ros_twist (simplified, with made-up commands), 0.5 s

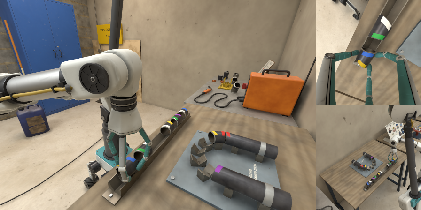R 585 -354 53, 0 0 -100, 99 10 0, 49, tips 0 -39 199, 21 16 198, -21 16 198. Camera 830 -554 392, -54 74 -39, 80 60 2

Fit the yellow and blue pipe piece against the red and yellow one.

twist: {linear: {x: 0.019, y: 0.062, z: 0.123}, angular: {x: 0.01, y: 0.00, z: -0.72}}
gripper: {position: 0.034}
thumb: {thumb_x: 0.000, thumb_y: 0.000, thumb_z: 0.000}
index: {index_x: 0.004, index_y: -0.004, index_z: 0.000}
middle: {middle_x: -0.004, middle_y: -0.005, middle_z: 0.000}
